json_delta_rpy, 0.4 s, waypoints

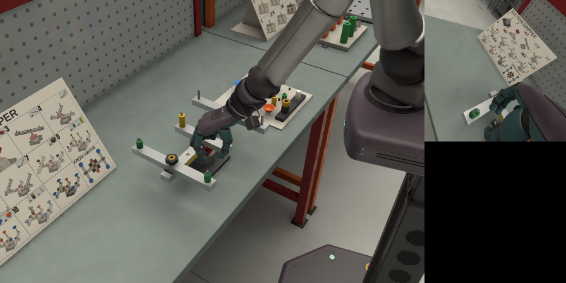R 449 199 174, 1 0 -100, 95 33 1, 29, tips 15 25 124, 23 68 125, 7 68 125, -10 40 66, -21 39 60. Base. Camera 165 952 909, 27 -71 -65, -94 -35 0

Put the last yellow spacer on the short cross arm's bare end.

{"arm": {"position": {"x": -16.6, "y": -162.9, "z": 17.7}, "rotation": {"roll": 0.1, "pitch": 0.4, "yaw": -23.9}, "grip": 0.31, "thumb": {"thumb_x": 0.3, "thumb_y": -0.4, "thumb_z": 0.0}, "index": {"index_x": 0.0, "index_y": 0.6, "index_z": 0.0}, "middle": {"middle_x": -0.5, "middle_y": -0.1, "middle_z": 0.0}, "ring": {"ring_x": 0.0, "ring_y": 0.0, "ring_z": -0.2}, "little": {"little_x": 0.4, "little_y": 0.5, "little_z": -0.4}}, "base": {"forward": 0.0, "left": -0.1, "turn_left": 0.0}}
